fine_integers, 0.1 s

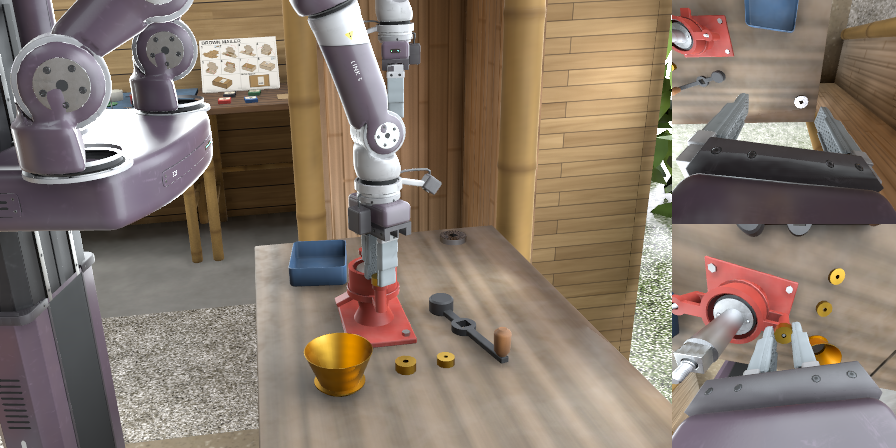R 426 -18 122, -1 0 -100, 60 -80 0, 24. L 454 320 318, 0 0 -100, 0 100 0, 94. Base. Camera 453 -956 552, -9 93 -35, 100 8 -5
42557,-1847,12241,-29780,-9962,133,2418,45445,32041,31820,-5,-31373,-63,9400,0,0,0

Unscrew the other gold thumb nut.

42546,-1790,12258,-27731,-14616,-14,1253,45438,32019,31825,-6,-31373,-61,9400,-23,1,-1
